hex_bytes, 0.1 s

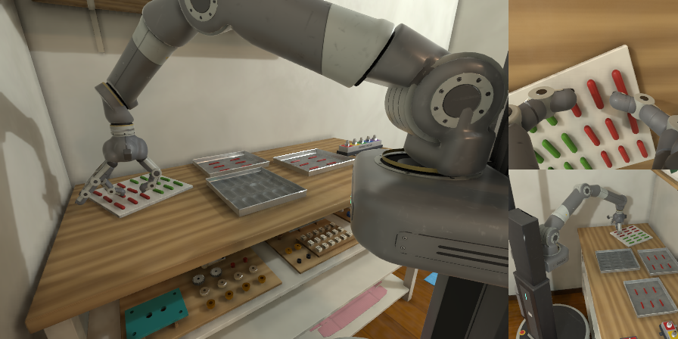R -377 282 648, -4 100 -3, -89 -4 -46, 37, tips 0 -31 158, 30 125 157, 0 29 160, -30 125 157. Base. Camera 332, -1 32 95, 100 3 0

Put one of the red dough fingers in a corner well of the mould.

7C28068098007FB83FC16800800800800800800800800800800800800800800800
